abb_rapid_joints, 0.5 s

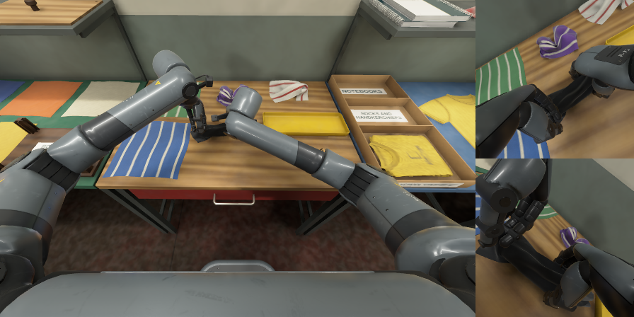R joints 46 25 -54 94 23 -75 55, 620 18 799, 0 2 -100, 98 19 0, 40, tips 16 19 124, 26 75 125, 6 74 125, -15 69 121. L joints 48 46 -43 102 62 -92 61, 574 126 844, -45 -15 -88, -89 -6 46, 3, tips 17 -37 123, 24 -57 124, 6 -57 124, -14 -57 121. Torso joints 560. Base. Head 0 55. Camera 122 0 1304, 57 0 -82, 0 -100 0
T_ROB_R: MoveAbsJ [45.8,25.0,-54.0,94.3,22.7,-74.6,55.3], vmax, fine, tool0;
T_ROB_R: g_MoveTo 39.7;
T_ROB_R: Set_thumb [15.8,18.6,123.7];
T_ROB_R: Set_index [26.1,75.0,124.7];
T_ROB_R: Set_middle [5.6,74.5,124.9];
T_ROB_R: Set_ring [-14.6,69.3,120.6];
T_ROB_L: MoveAbsJ [48.4,45.9,-43.4,101.9,62.1,-92.2,60.6], vmax, fine, tool0;
T_ROB_L: g_MoveTo 3.4;
T_ROB_L: Set_thumb [16.7,-37.0,123.3];
T_ROB_L: Set_index [24.4,-56.7,124.3];
T_ROB_L: Set_middle [5.6,-57.0,124.2];
T_ROB_L: Set_ring [-13.5,-57.4,120.8];
Set_torso [560.2];
Set_base [0.0,0.0,0.0];
Set_head [-0.1,55.0];

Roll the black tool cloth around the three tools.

T_ROB_R: MoveAbsJ [45.7,25.0,-54.0,94.2,22.7,-74.4,55.3], vmax, fine, tool0;
T_ROB_R: g_MoveTo 24.6;
T_ROB_R: Set_thumb [19.0,44.4,117.4];
T_ROB_R: Set_index [25.2,61.0,121.9];
T_ROB_R: Set_middle [5.6,65.2,122.7];
T_ROB_R: Set_ring [-14.7,66.8,120.1];
T_ROB_L: g_MoveTo 3.2;
T_ROB_L: Set_thumb [16.6,-36.6,123.4];
T_ROB_L: Set_index [24.2,-56.7,124.3];
T_ROB_L: Set_middle [5.6,-57.1,124.2];
T_ROB_L: Set_ring [-13.8,-57.3,120.8];
Set_base [-0.1,0.0,0.0];
